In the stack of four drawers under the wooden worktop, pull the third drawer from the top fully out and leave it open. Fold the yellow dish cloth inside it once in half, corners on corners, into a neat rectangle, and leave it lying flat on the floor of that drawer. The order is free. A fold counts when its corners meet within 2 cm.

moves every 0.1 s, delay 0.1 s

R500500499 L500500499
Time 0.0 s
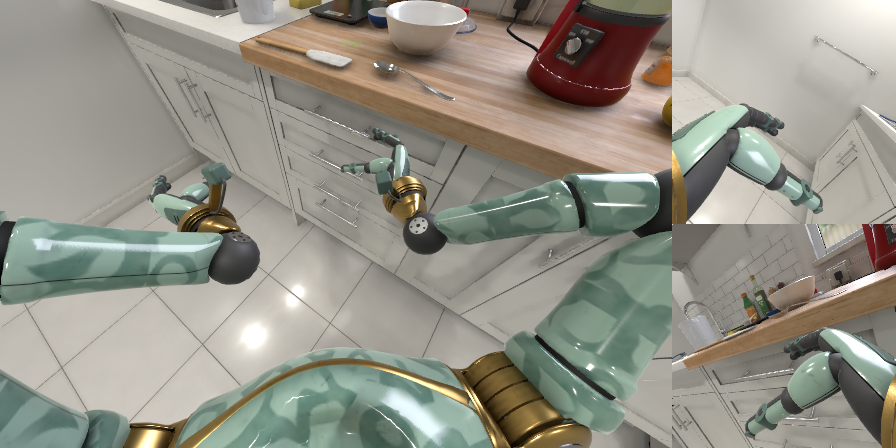C556 R514564337428525565562481576081t513490603i518589604m503590605e575532278 L445562317488526596599496514081t513510603i518411604m503411605e439520254

R500502499 L500502499
R500508499e499509501 L499509499e500509502
R499516499e499517501 L499517499e500518501
R499522499e499522502 L500522499e500522502
R500525499e498523504 L500524499e501523504
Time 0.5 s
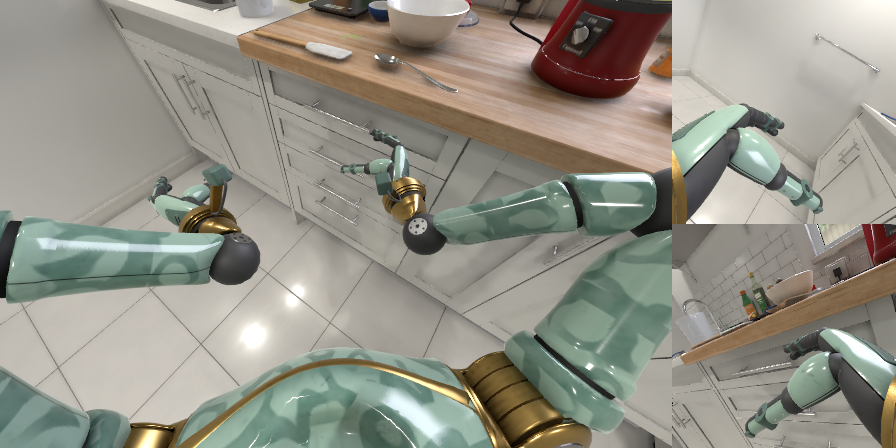C556 R514564337428525565562481576081t513490603i518589604m503590605e575531278 L445563317488526596599496514081t513510603i518411604m503411605e439519254

R500524499e499522503 L500523499e501522504
R500520499e499521501 L500520499e500521501
R499519499e500521501 L500520499e500521501
R499519499e500521501 L499520498e500521501
R500518499e500520500 L499519499e499520500
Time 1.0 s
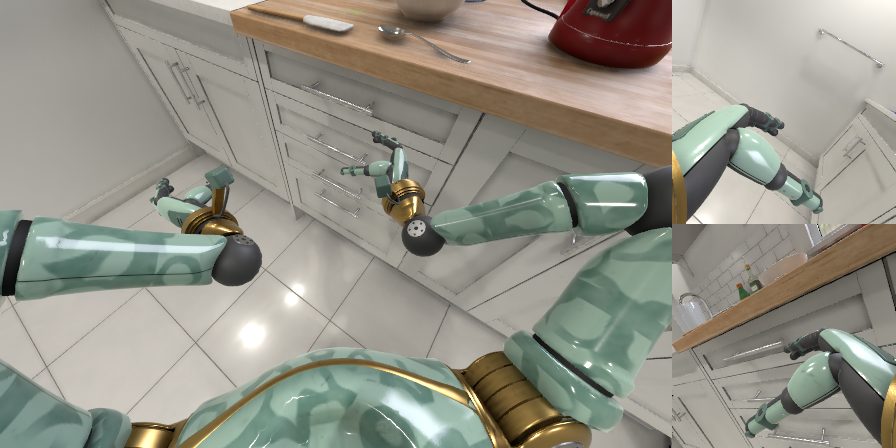C556 R514565337428525565562481576081t513490603i518589604m503590605e575532279 L445564317488526596599496514081t513510603i518411604m503411605e439519255

R500514499e501518497 L500514499e498519497
R500507499e500511497 L500506499e499512497
hold
hold
hold
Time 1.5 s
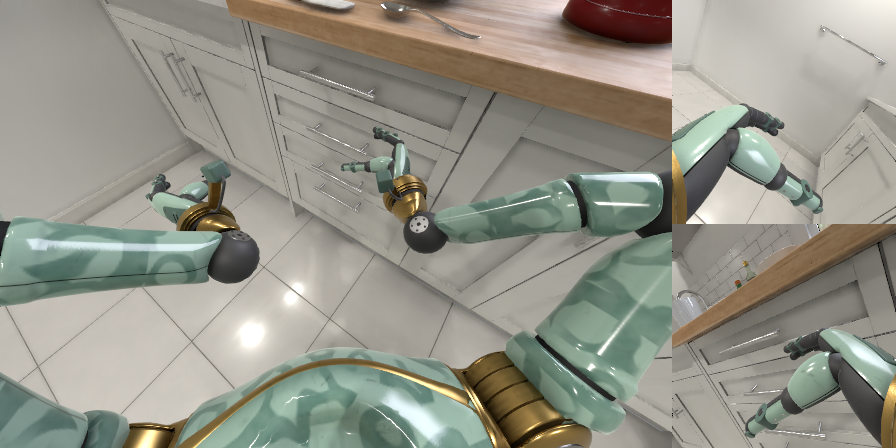C556 R514563337428525565562481576081t513490603i518589604m503590605e575532278 L445561317488526596599496514081t513510603i518411604m503411605e439519254

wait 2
Rm500497500
Ri498500500m500480498
Ri496500500m501457483
Ri496500500m502454463
Ri497500500m501472464
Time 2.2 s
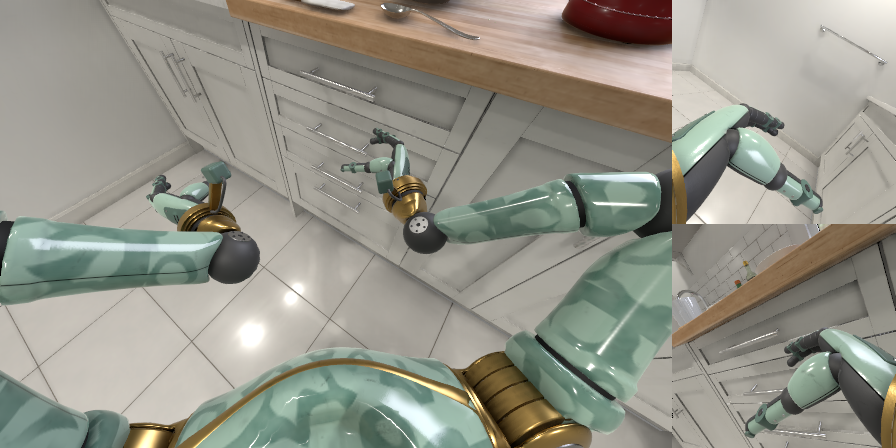C556 R514564338428525565562481576075t513490603i516589604m504566601e575532278 L445562317488526596599496514081t513510603i518411604m503411605e439519254

Rm501490478
hold
Rm500499495
R499501499t500502501i500498501 L500501499t500498501i500502501m500502500
R499509503500501496500t500510501i500490501 L501505500500503502500t500490501i500510501m500511500
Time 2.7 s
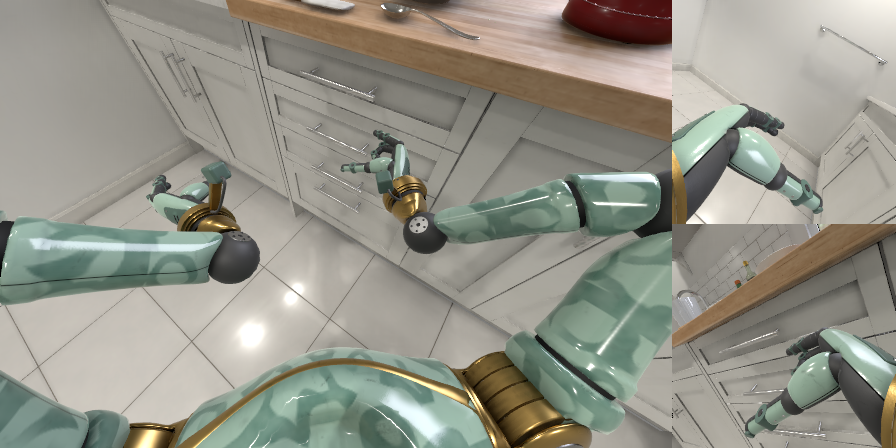C556 R514564338428525565562481576061t513490603i513589604m505537566e575532278 L445562317488526596599496514081t513510603i518411604m503411605e439519254

R498519509499503491500t500512501i500489501 L503511502501507506500t500489501i500511501m500512500
R497528515498504488500t500511500i500487500 L505515505501509509500t500487500i500512500m500512500
R496534518498504486500t500508500i500488500 L506518506501511511500t500489500i500510500m500512500
R497536518498505484500t500505499i500487500 L506519505500512511500t500488500i500511500m500512500
R497537518498505483500t500504498i500495500 L507519505500512511500t500494500i500510500m500511500
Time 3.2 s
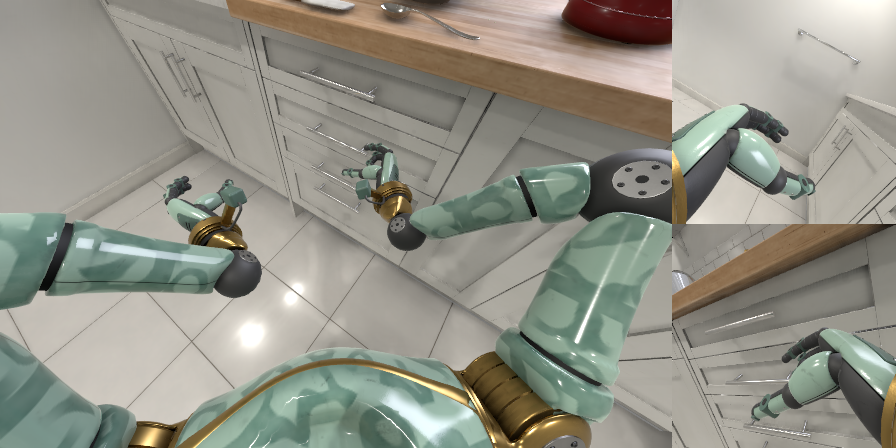C556 R514576344437538568562472573038t513504606i513572605m505537562e566534285 L447568319498524597600509500056t513495605i518427606m504426605e442522259

R496537519497505484500t500509500i500495500 L507518505500512512500t500495500i500504500m500505500
R496538519497505484500t500510500 L506517504499511513500t500496500i500504500m500503500
R496538519497505484500t501509499i501487498m500500499 L506517504499511513500i500502500
R497537519498505484500t500499500i500499500m501500500 L506516505499511512500i500504500m500502500
R497537518498505484500t500508499i500493499 L506515505498510512500t501485497i500511498m500506499
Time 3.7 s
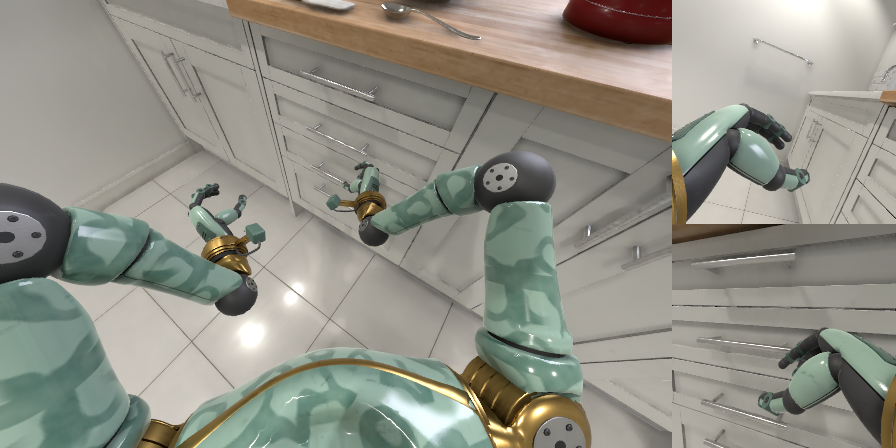C556 R512598355459558571558457569022t513515605i513561605m505537562e550544295 L451578322513527595592531478037t513486605i518436606m504436605e447528268

R496537518497504484500t499500500i499505501m500500501 L505514504498510512500t500499500i500499500m499500500
R496532516497504486500 L504512503499509510500i500496500m500498500
R498526513498504489500 L503509502499506508500
R499515507499502494500t500499500 L502505500499503505500i500498500
R500504501500500498500
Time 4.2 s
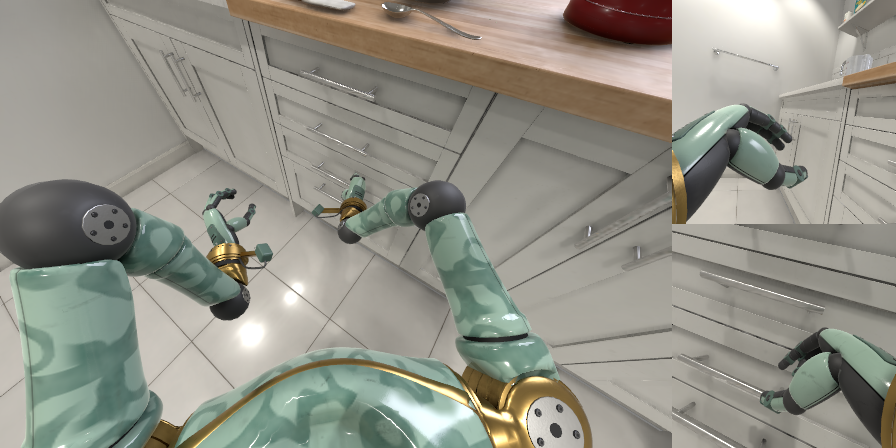C556 R511617365483569570550445567021t513516604i513562606m505537563e536559298 L454586325523533591579548462034t513483605i518437605m503437605e452533273

hold
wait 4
R501500499
hold
hold
R502507508
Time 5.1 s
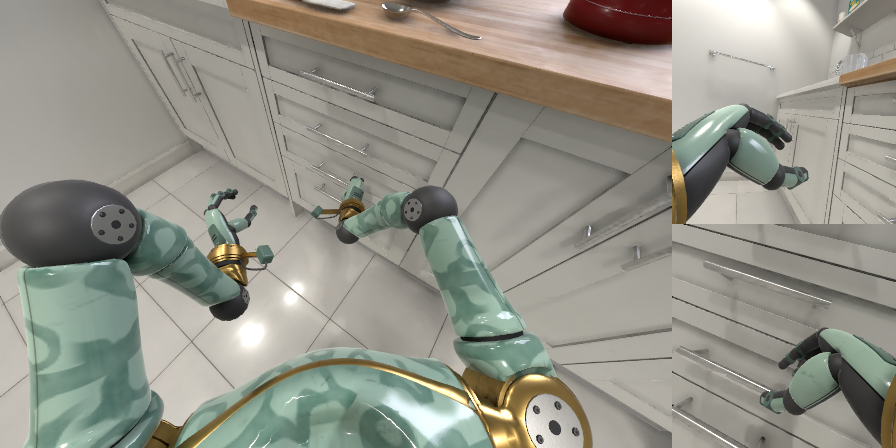C556 R511619365484569570549444567022t513516604i513563606m505537563e536560299 L455586325524534591578549461035t513484605i518437605m504437605e452533274

R503514517500501500500
R502517521 L501500500
R501517520
R500516518
R499513514
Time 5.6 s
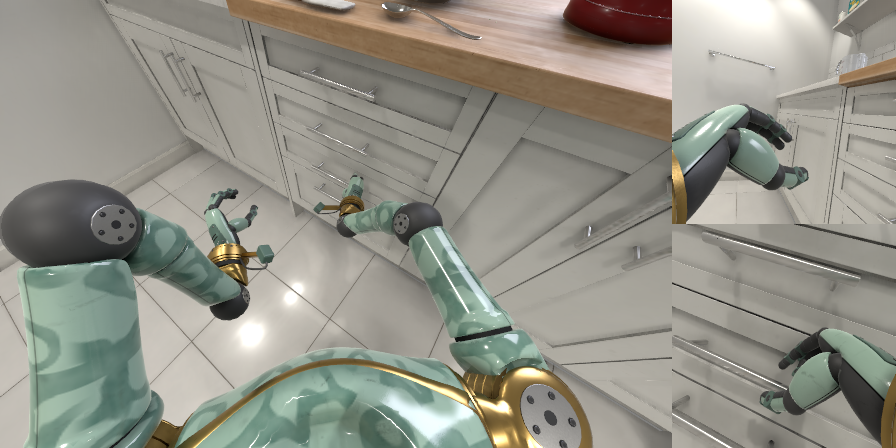C556 R512626374485570570549444566022t513516604i513563606m505537563e534571299 L455586325524534591578549461035t513484605i518437605m504437605e452533274

R499507507
hold
R501500499
hold
Rt500504500i500495500
Rt500505500i500494500
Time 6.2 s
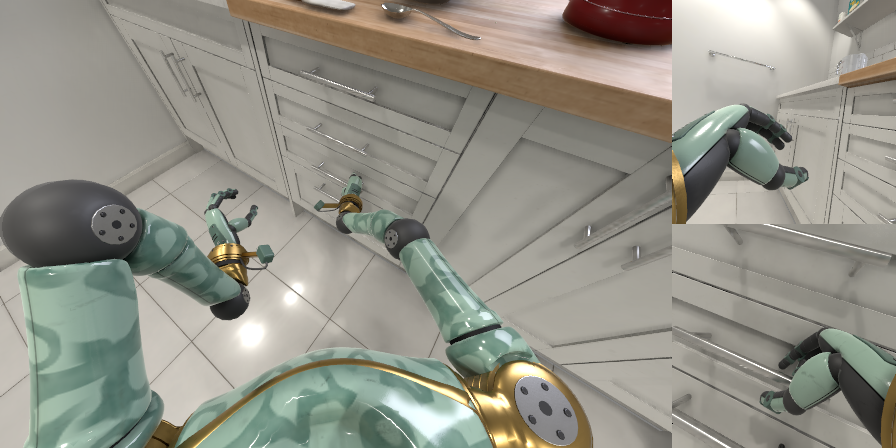C556 R512629379485570570549444566021t513516604i513563606m505537562e532579298 L455586325524534591578549461035t513484605i518437605m504437605e452533274

Ri500494500
Rt500504500i500494500
Rt500504500i500494500
Ri500494499
Rt500504500i501493500
